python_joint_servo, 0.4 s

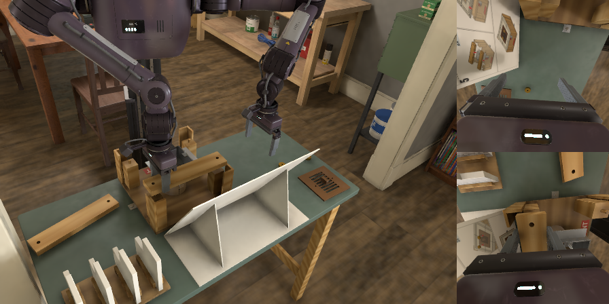R joints 102 3 -129 89 -52 13 -114, 464 -10 150, 0 -1 -100, -94 -34 1, 54. L joints 101 76 -124 120 -68 -9 -118, 357 333 162, 0 0 -100, -93 -36 0, 110. Torso joints 850. Base. Camera 1190 -80 846, -73 27 -62, 28 96 8
right.servo_j([1.783, 0.059, -2.257, 1.546, -0.906, 0.227, -1.997])
right.gripper.move(0.054)
left.servo_j([1.759, 1.329, -2.166, 2.089, -1.182, -0.161, -2.061])
left.gripper.move(0.110)
torso.move(0.850)
base.move(0.000, 0.000, 0.000)

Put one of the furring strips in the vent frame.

right.servo_j([1.753, 0.051, -2.271, 1.522, -0.888, 0.212, -2.007])
right.gripper.move(0.040)
